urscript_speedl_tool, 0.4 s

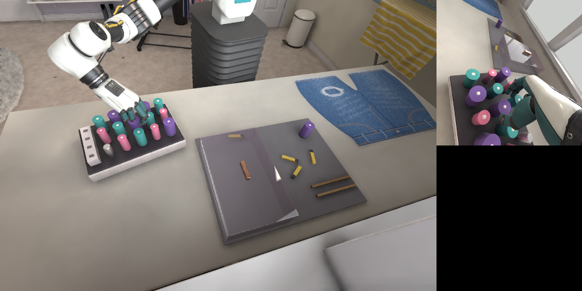R -234 495 445, 0 100 0, 95 0 -33, 45, tips 15 17 124, 24 77 125, 6 77 125, -10 41 63, -22 39 58. Base. Camera 621, 6 82 57, 100 -8 0

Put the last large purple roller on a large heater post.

speedl(in_tool([0.089, 0.194, -0.035, 0.01, 0.00, -0.07]), a=5)
rq_move(132)
set_thumb([0.000, 0.000, 0.000])
set_index([0.000, 0.000, 0.000])
set_middle([0.000, 0.000, 0.000])
set_ring([0.000, -0.001, 0.006])
set_little([0.002, 0.000, 0.003])
set_base([0.000, 0.000, 0.000])
